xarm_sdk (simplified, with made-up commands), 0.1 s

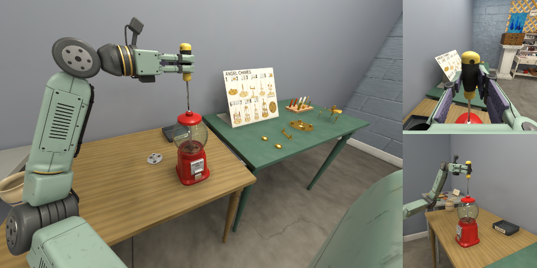R 637 -258 477, 5 -100 -8, -100 -5 1, 31. Base. Camera 230 -49 522, 70 -46 -55, -55 -83 0
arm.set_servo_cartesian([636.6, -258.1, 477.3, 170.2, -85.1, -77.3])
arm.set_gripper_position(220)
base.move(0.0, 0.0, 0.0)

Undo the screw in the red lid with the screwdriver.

arm.set_servo_cartesian([637.8, -258.5, 477.0, 169.8, -85.1, -87.2])
arm.set_gripper_position(131)
